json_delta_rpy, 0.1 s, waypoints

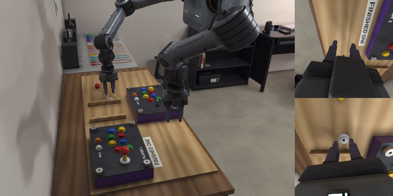R 479 -188 60, 0 0 -100, -98 -18 0, 31. L 267 298 142, 0 0 -100, 99 -16 0, 40. Base. Camera 597 1168 720, -22 -86 -46, -97 25 0

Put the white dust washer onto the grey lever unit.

{"right": {"position": {"x": 0.0, "y": 0.0, "z": -28.0}, "rotation": {"roll": 0.1, "pitch": 0.0, "yaw": -0.5}}, "left": {"position": {"x": -0.2, "y": 1.2, "z": -0.3}, "rotation": {"roll": 0.2, "pitch": 0.1, "yaw": 0.2}}, "base": {"forward": 0.0, "left": 0.1, "turn_left": 0.0}}
